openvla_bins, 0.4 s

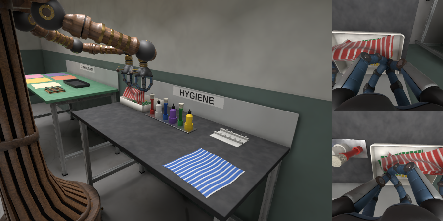R -170 -157 1563, -2 94 34, -2 -34 94, 0, tips 0 8 175, 14 -1 169, 0 21 173, -13 3 175. L -302 -206 1693, -2 94 34, -100 -1 -2, 0, tips 0 1 176, 15 -1 171, 5 -13 168, -6 -9 182. Base. Camera 529, 2 -94 -33

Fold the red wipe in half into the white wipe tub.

101 153 111 128 128 128 0 128 128 128 128 128 128 128 128 128 128 128 128 101 153 110 128 128 128 0 128 128 128 128 128 128 128 128 128 128 128 128 128 128 128
